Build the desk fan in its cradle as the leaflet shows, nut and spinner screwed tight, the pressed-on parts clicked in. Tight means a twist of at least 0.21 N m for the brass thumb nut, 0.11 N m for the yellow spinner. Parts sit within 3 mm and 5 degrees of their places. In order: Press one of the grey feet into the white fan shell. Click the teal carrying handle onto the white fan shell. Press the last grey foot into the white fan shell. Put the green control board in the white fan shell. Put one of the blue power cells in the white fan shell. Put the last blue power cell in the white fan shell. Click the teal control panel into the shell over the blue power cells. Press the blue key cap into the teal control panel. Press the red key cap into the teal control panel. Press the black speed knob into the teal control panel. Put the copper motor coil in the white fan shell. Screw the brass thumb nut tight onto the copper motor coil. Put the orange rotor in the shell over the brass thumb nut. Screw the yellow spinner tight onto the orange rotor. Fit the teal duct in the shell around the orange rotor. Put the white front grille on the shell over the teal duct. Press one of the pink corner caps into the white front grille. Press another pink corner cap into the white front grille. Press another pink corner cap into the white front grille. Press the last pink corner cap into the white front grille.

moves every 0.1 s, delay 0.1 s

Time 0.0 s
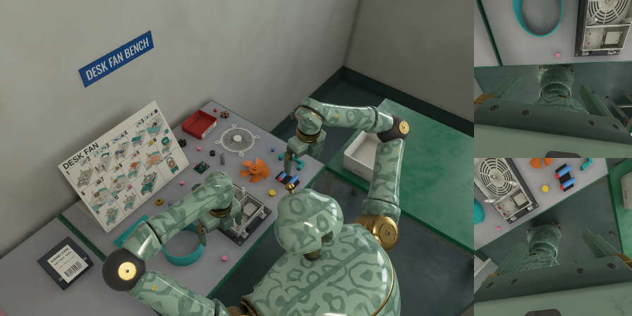C549 R552737448500600499582500557110e618710459 L489754396500600500582500557110e439702344

hold
R501497499 L500498499
R501492498e502492496 L501493499e504490496
R501486498e503484494 L501486498e507481493
R502480498501500501500e504478492 L502480498501500501500e508475491
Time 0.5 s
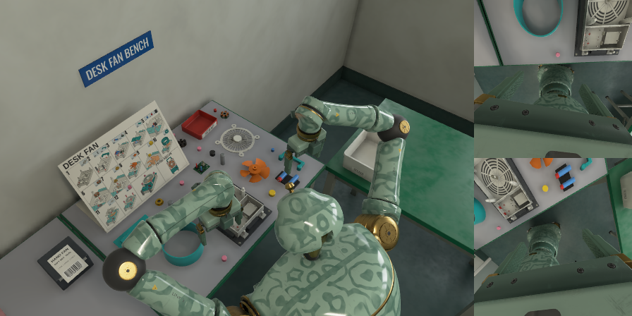C549 R552735447500600499582501557110e619708458 L489752396500600499582500557110e439701343

R502476498e504474490 L501476498e509473491
R501475499e502473490 L501474499e509473491
R500475500e501474491 L500475499e508475493
R500478500e501475492 L500477499e507477494
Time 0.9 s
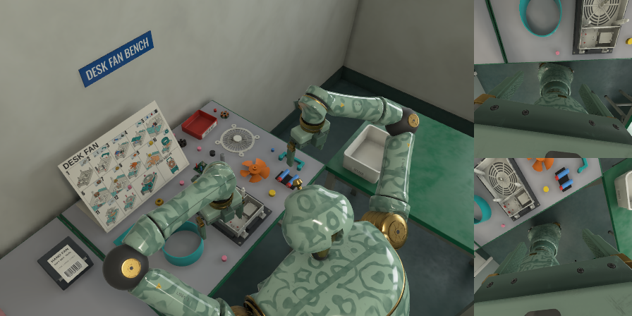C549 R552725447499600500582501557110e620698454 L490741395499600500582501557110e443689339

R500479499e501476492 L500479500e506478494
R501481499e501479493 L501481500e505480495
R500482500e501480494 L500482500e505481496
R500480500e501478494 L500480500e505480495
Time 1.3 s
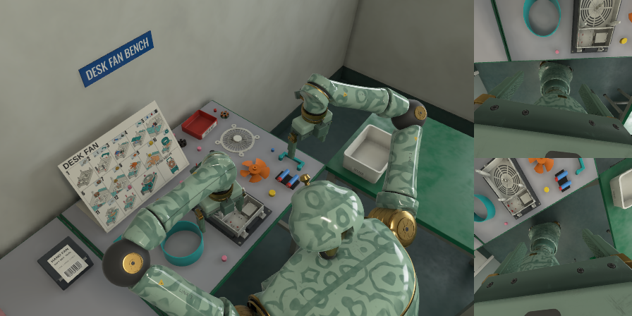C549 R552715447499600500582501557110e621685450 L490731395499600500582501557110e447678336

R500480499e501478494 L500480499e505479495
R501480499e501478494 L501480499e505479496
R501481500e501478494 L500481500e505479496
R500479501e500476493 L500480500e505478496
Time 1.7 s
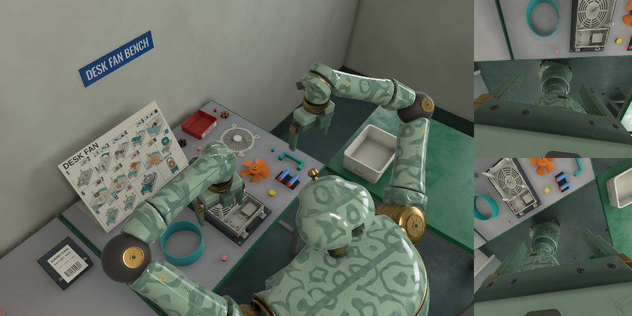C549 R552706447499600500582501557110e621676447 L490723395499600500582501557110e449668335

R500479501e500476493 L500479500e505478496
R500480500e500477494 L500479500e505479497
R500480500e499478494 L500480500e505479497
R500481500e499478494 L499481500e505480497
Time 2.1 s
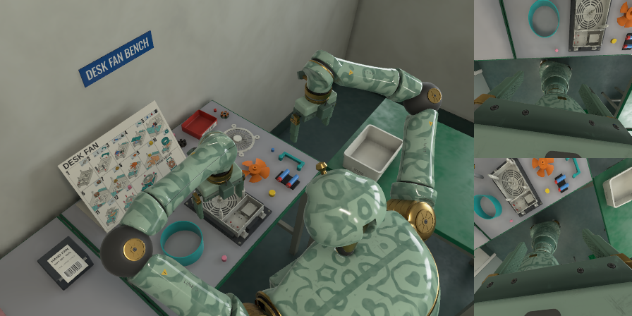C549 R552699447499600500582501557110e622668445 L490715395499600500582501557110e451661334

R500484500500500499500e499480496 L499484500500500499500e503482498
R499490501e500484498 L500490500e502485500
Re500491499 L500496501
hold
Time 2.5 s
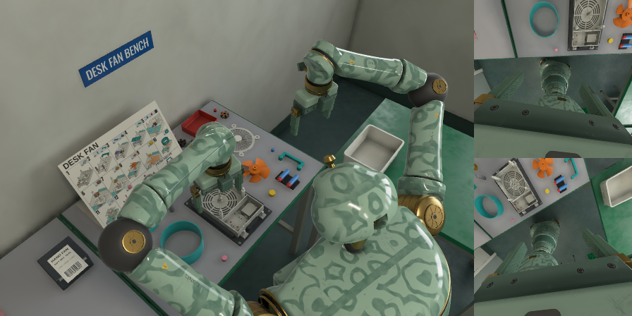C549 R552693447500600500582500557110e621659444 L490709395500600500582500557110e452654333

hold
hold
hold
hold
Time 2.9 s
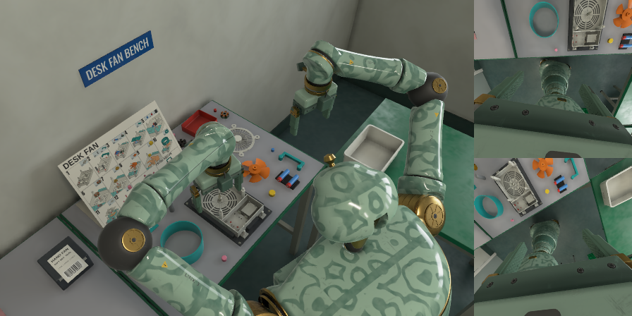C549 R552693448500600500582500557110e621659444 L489710396500600500582500557110e452653333

R500499499500500501500
R498500498499500502500
R496501496497501503500
R493502493495502504500e500503502
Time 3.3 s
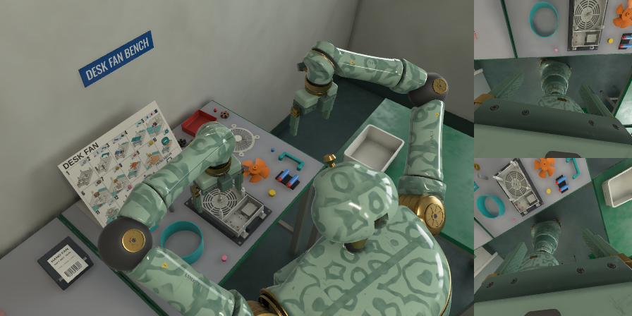C549 R551693447497600498582503557110e622660444 L490710396500600500582500557110e452653333

R490503491494502506500e501504502
R487503488493503508500e502506503 L500499499
R485502485490505509500e502509505
R483500481487506510500e502511506
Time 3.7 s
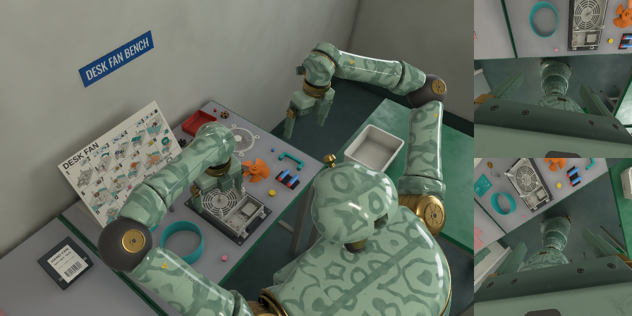C549 R545695442487598487584518551110e622663446 L489709396500600500582500557110e452653333

R481499478485507512500e504513506
R479496475482509513500e505514506
R477490473478511513500e505516507
R476484471474514513500e505517507
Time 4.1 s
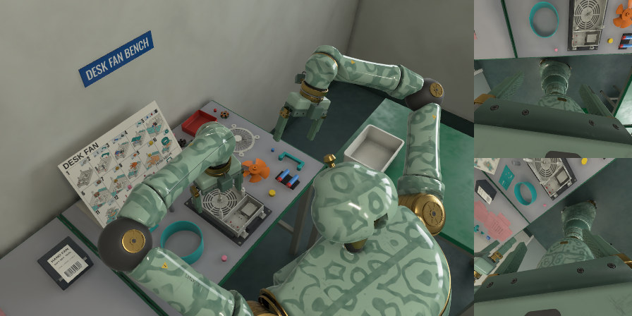C549 R538694433470590468584541535110e623667447 L489709396500600500582500557110e452653333

R477477471470516513500e508518506
R478469473465517512500e509520506
R479461477460518510500e508521506
R482454483455519508500e510522505
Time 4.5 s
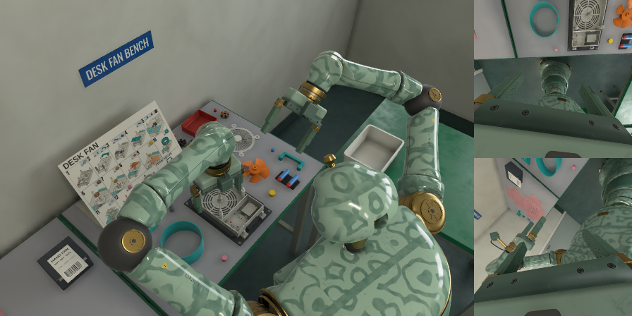C549 R528683421446561442579561490110e625674450 L489709396500600500582500557110e452653333

R485447492450519506500
R489443503446519503500
R493442516441518500500
R498444529437516498500
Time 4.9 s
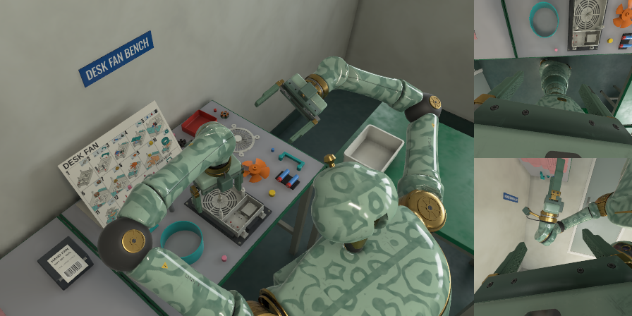C549 R522657421423502436563525426110e631685452 L489709396500600500582500557110e452653333

R502451543434513497500
R505462554432511496500
R508475564430509494500e513523498
R511490570428507494500
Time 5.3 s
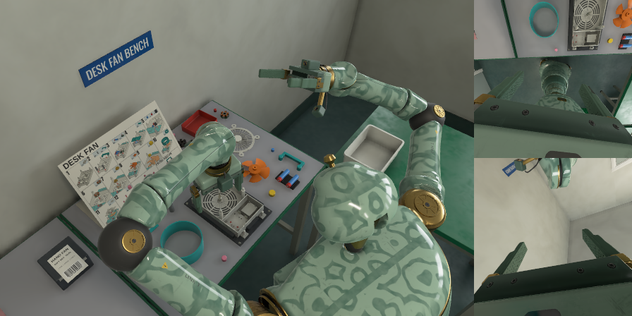C549 R523641440414463465550452428110e635691452 L489709396500600500582500557110e452653333

R513507572426507495500
R515525569426506495500
R517540562428505495500
R519553552429506495500
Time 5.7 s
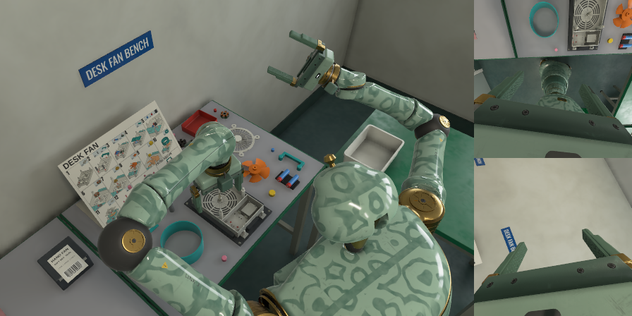C549 R528647469409462517540408508110e641700450 L489710396500600500582500557110e452653333

R521564539431508495500e515512492
R523570525434509494500e516511491
R526574513438510493500e514510491
R531574502444513490500e515506490
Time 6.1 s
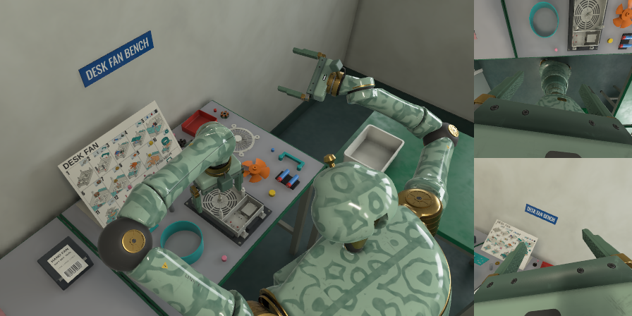C549 R539679485412511546539462584110e650706445 L489709396500600500582500557110e452653333

R537574495450514486500e517504489
R545569491457515483500e519499487
R552564489464515480500e519497486
R556556487471514478500e517494486
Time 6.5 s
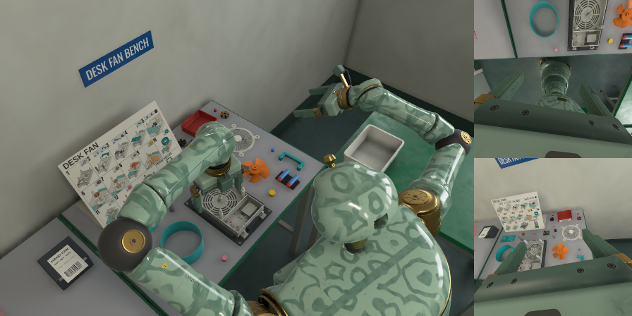C549 R554706483427554542552505585110e656707441 L489710396500600500582500557110e452653333

R558548485475513477500e517494486
R558540482478511477500e513493488
R555532481481509478500e513493488
R552524480484508480500e511492488
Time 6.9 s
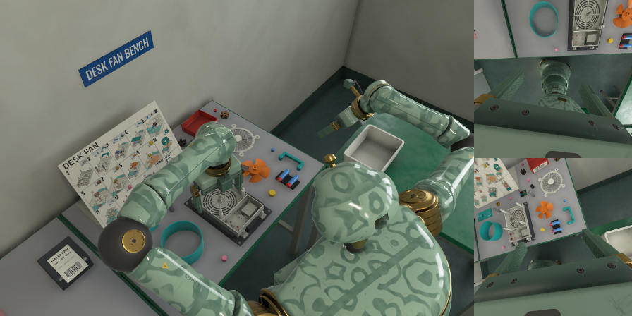C549 R578725476456586527570514570110e664704434 L489710396500600500582500557110e452653333

R548518480486506482500
R543512482488505484500
R537508484489504485500
R532505486491503487500
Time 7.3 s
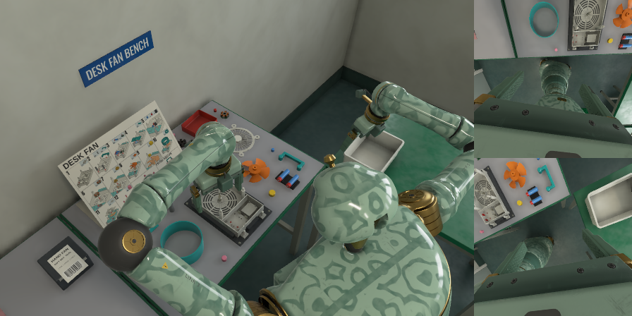C549 R598733468481597512578508562110e669699429 L490709396500600500582500557110e452653333

R527503489493502489500
R523502491495502491500
R518501492496501493500
R512500494497501495500
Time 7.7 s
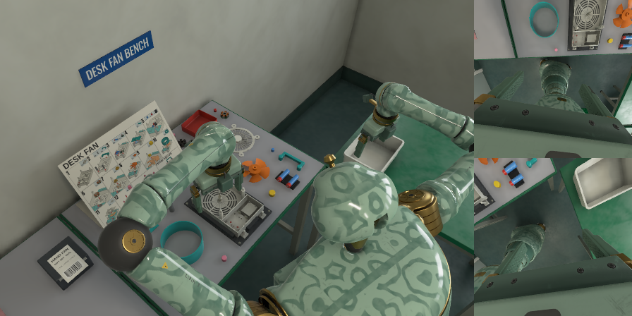C549 R609734463496600503581502559110e671697426 L489709396500600500582500557110e452653333

R507499497498500497500
R503500499
hold
hold
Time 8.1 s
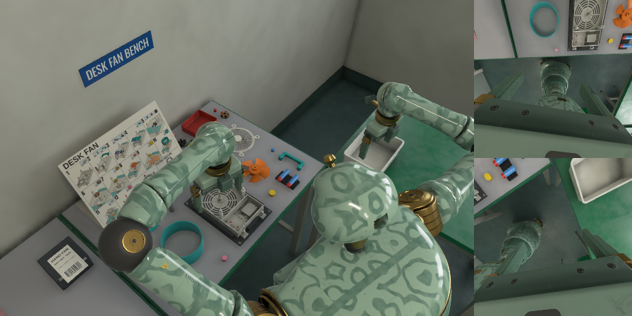C549 R611734462500600500581500559110e672696426 L489709396500600500582500557110e452653333

hold
B501500499
B504499497
B508498494
L500500501499500500500 B512498491
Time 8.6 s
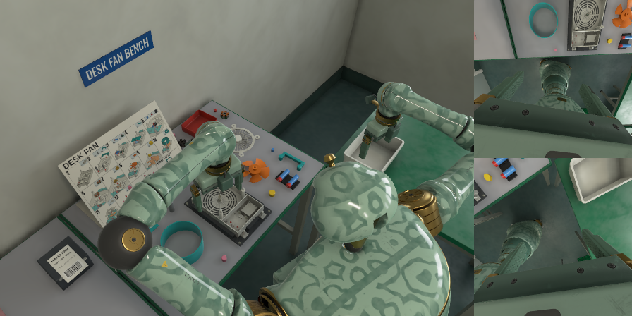C549 R612734463500600500581500558110e672696426 L490709397500600500583500556110e452653334

B516498488
B519497485
B522496483
B524495482
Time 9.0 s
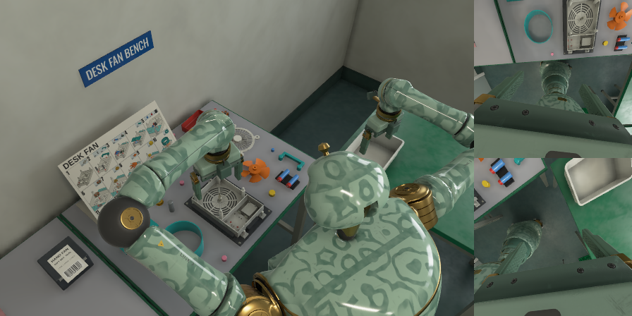C549 R613734468500600500584500555110e672696428 L489709407500600499585500553110e450653344

B526495480
B528495479
B529495478
B529494478
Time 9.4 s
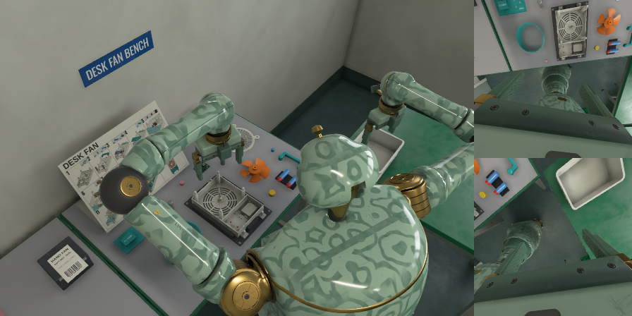C549 R617734476500600500587500550110e673696432 L489709422500600499588500548110e446653362

B529494477
B528495478
B528495479
B526495480
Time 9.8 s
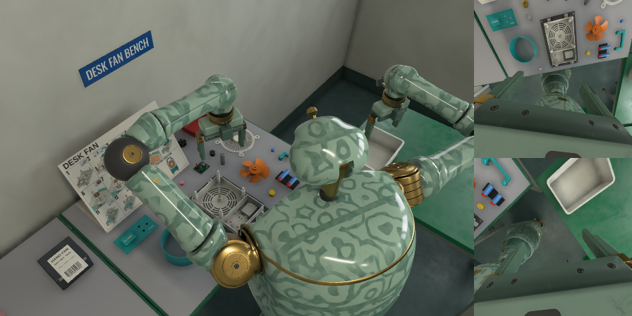C549 R622734485500600500590500543110e675696438 L491709441500600499591500541110e443653386

B524495481
B521496483
B519497486
B516497489
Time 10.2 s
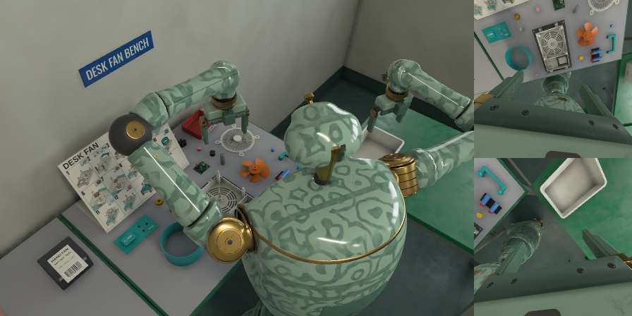C549 R626734491500600500592500538110e677696441 L493709454500600499593500536110e442653401

B512498491
B508499494
B504499496
hold
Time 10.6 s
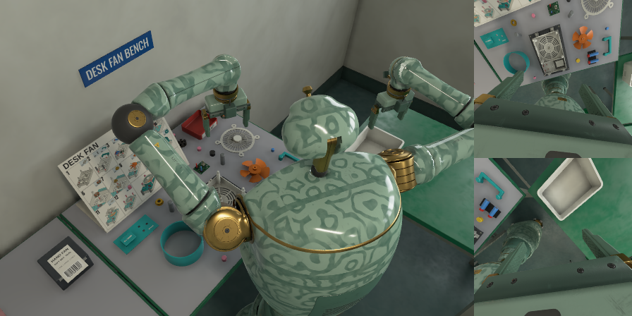C549 R628734493500600500593500537110e677696442 L493709459500600499594500534110e442653407

hold
hold
hold
L499501505500502500500
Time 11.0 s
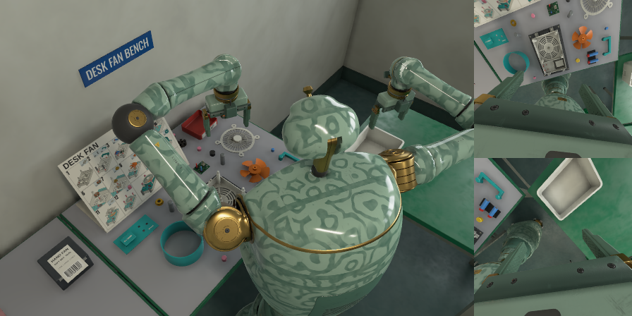C549 R628734493500600500593500536110e677696442 L494709459500600499594500534110e442653408

L498505510500505500460
L498517516500507500460
L497530521500509500460
L496539524500511500500
